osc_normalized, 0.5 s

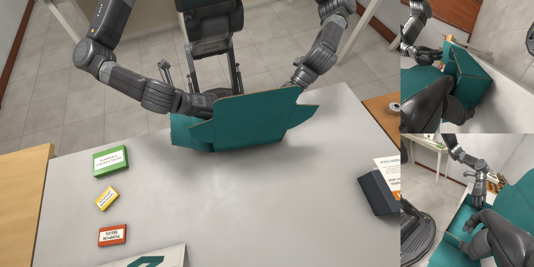R 411 -116 914, -23 4 -97, 6 100 2, 23, tips 16 28 125, 23 65 125, 6 68 124, -9 34 72, -20 33 65. L 450 117 832, 50 -10 -86, 14 99 -3, 22, tips 14 -29 124, 20 -66 125, 4 -65 126, -12 -65 121, -28 -67 109. Base. Camera 797 -139 1467, -49 -2 -87, 18 98 -12

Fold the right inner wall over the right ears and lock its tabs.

[0.007, -0.075, 0.132, 0.062, -0.346, -0.054, 0.38, 0.000, 0.000, 0.000, 0.003, -0.003, 0.005, 0.000, -0.031, 0.006, -0.001, 0.023, -0.019, -0.003, 0.018, -0.013, -0.028, -0.008, 0.059, 0.046, 0.387, -0.128, 0.53, 0.006, 0.002, 0.000, 0.006, 0.006, -0.001, 0.000, 0.000, 0.000, 0.000, 0.000, 0.006, 0.000, 0.000, 0.000, 0.000, 0.000, 0.000]
